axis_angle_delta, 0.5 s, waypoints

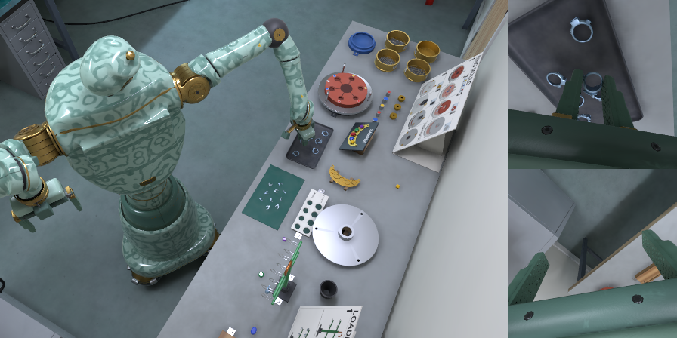R 321 -258 449, 0 0 -100, 0 100 0, 110. L 215 612 49, 0 15 -99, -100 5 1, 23. Base. Camera 969 -59 1454, -45 26 -86, 50 87 1

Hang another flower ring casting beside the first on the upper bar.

right position: 0.0 0.0 0.0
left position: 3.4 -2.9 4.6; rotation: 0.16 -0.02 -0.99 26.7; gripper: 0.0
base: 0.0 0.0 0.0
